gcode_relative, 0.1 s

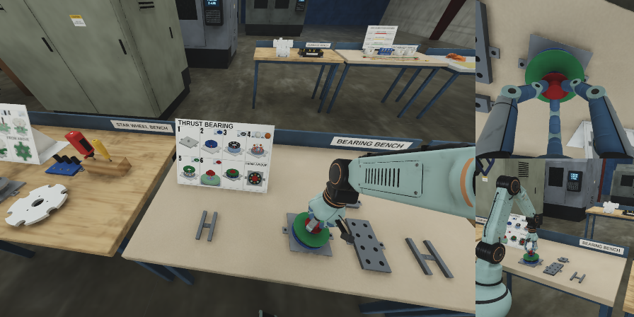R 359 62 91, 0 0 -100, 6 100 0, 24, tips 0 -20 146, 17 10 146, -17 10 146. Base. Camera 52 236 632, 67 22 -70, 31 -95 0

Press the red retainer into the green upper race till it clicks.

G91 G1 X0.1 Y0.1 Z-1.7 A0.0 B0.0 C0.0 S8.6
